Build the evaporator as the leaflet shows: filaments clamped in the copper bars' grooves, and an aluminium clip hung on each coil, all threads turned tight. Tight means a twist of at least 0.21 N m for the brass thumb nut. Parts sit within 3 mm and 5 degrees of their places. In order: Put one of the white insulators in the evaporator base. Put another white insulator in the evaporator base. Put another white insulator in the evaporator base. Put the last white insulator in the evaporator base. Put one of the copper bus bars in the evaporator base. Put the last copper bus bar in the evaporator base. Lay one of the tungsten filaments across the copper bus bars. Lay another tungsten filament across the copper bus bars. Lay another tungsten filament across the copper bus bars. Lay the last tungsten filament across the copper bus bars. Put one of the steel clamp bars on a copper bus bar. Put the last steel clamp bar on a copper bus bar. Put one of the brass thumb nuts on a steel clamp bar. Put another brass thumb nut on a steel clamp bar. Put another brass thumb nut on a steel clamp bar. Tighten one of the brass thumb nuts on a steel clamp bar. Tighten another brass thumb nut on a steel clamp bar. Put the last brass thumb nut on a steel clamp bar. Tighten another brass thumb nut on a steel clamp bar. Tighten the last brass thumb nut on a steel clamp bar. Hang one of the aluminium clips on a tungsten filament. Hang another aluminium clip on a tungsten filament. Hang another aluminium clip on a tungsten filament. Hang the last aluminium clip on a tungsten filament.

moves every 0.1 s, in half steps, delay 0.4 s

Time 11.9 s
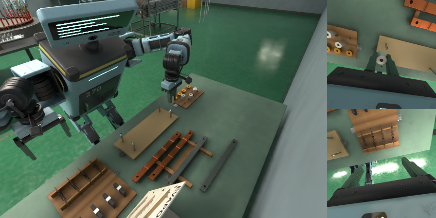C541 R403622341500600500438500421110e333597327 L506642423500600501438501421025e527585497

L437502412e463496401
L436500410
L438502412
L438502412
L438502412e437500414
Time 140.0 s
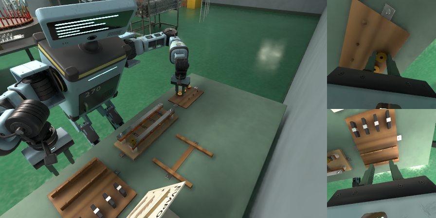C541 R418628324499600501438500422042e345596323 L525669479500600501408500540028e510601554

L500462500
L500438500
L498420498
L492408489
L481408475
L462436448
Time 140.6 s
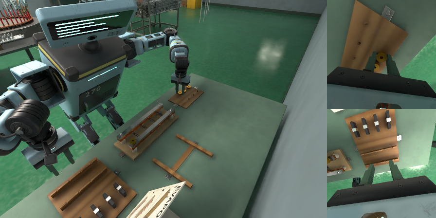C541 R418628324499600501438500422042e345596323 L525664479500600500408500540028e510600554

L443468425e544472431
L433490415e547470416
L431498413e544468408
L430500411
L432502411
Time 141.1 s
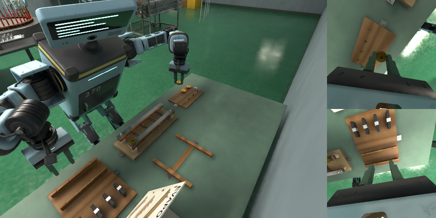C541 R418628324499600501438500422042e345596323 L519643471500600500408500540028e516594545

L432502411
L432502411e516476381
L433500413
L431500413
L430500411
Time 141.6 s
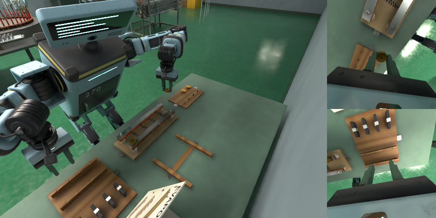C541 R418628324499600501438500422042e345596323 L500643447500600501408500540028e526587516

L432500411e478486382
L432500411
L433500413
L430502411
L432502411e449496402
